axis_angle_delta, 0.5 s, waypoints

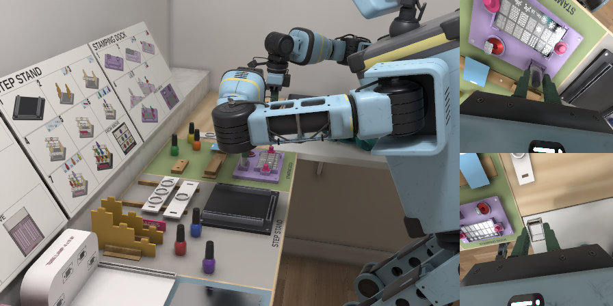R 511 -178 124, 0 1 -100, 30 -95 -1, 28. L 484 78 68, 0 -1 -100, -56 83 -1, 27. Base. Camera -77 1273 622, 42 -82 -39, -88 -47 5

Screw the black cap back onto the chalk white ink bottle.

right position: 0.0 0.0 0.0; gripper: 2.3
left position: 0.0 0.0 0.0; rotation: -0.04 0.19 -0.98 1.0; gripper: 0.0
base: 0.0 0.0 0.0
